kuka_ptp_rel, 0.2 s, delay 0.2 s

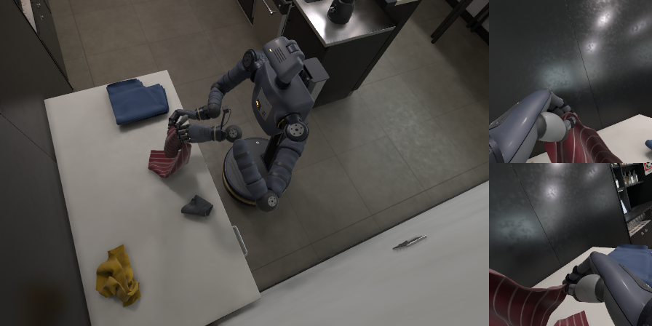R joints 26 19 -46 126 -34 -82 116, 562 -85 1008, 82 41 -39, 53 -81 26, 0, tips 17 43 125, 21 53 126, 4 48 125, -12 47 122, -28 49 110. L joints 77 45 -57 131 26 -67 82, 545 60 1193, 59 -49 -64, -73 0 -68, 0, tips 16 -52 120, 21 -62 127, 3 -55 123, -12 -52 121, -28 -54 110. Torso joints 659. Base. Camera 654 685 2252, -26 -34 -90, -91 39 11

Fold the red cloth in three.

R: PTP_REL {A1 3.95, A2 4.61, A3 2.91, A4 3.57, A5 9.00, A6 -0.02, A7 -6.97}
L: PTP_REL {A1 0.15, A2 1.31, A3 1.35, A4 -0.15, A5 1.98, A6 2.53, A7 -0.27}
